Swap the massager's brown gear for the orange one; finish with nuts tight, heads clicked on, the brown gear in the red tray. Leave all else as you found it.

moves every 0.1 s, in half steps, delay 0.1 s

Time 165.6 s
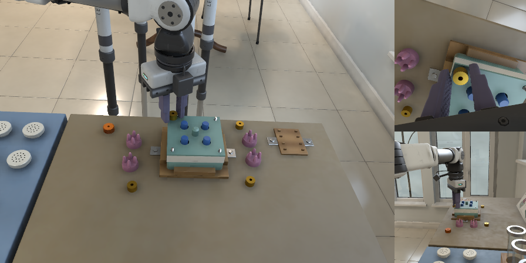C544 R499609371500600500591500542024e412549397

R500498500501624502500
R500500500503624500500
R502500499502622499500
R500500500500622500500
R500500500501618502487e506470508
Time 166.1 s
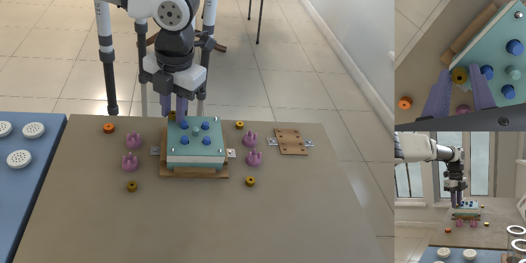C544 R499609371500600500578500438024e413541399

R501500502501586502500
R500500500500550500500
R500498500500522500500
R500500500
hold
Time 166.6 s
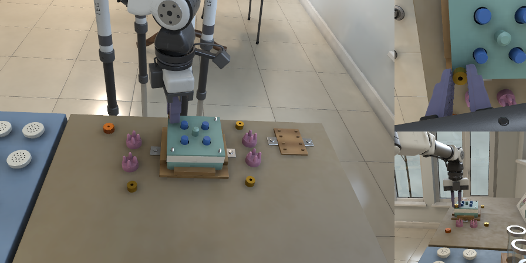C544 R499609372500600500524500403017e414536400

hold
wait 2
R500500500500450500500
R500500500499400498500
R500500500499378498500
R499500498499378498500
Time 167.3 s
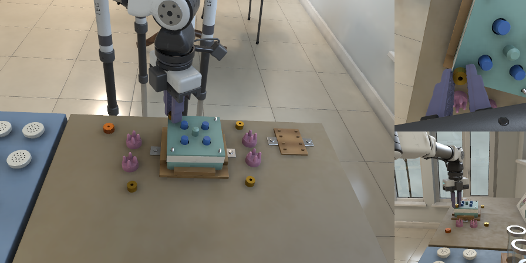C544 R499609372500600500563500423017e413538400

R499500498499376498500
R500500497499376498500e495538491
R500500497497376500500
R502500499499378498500
R500500500499378498500
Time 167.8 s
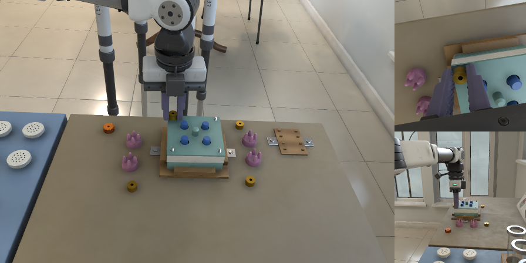C544 R499608371500600500598500522017e412547397

R500500500499376498500
R500500500499376498500
R500500500499376498500
R500500500499376498500
R500500500500376500500
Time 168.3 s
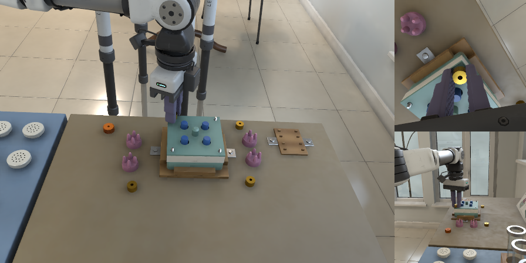C544 R499608371500600500525500597016e412554396

R500500500500376500500
R499500498499376498500
R499500498499376498500e502528496
R499500498499376498500
R499500498500378500500
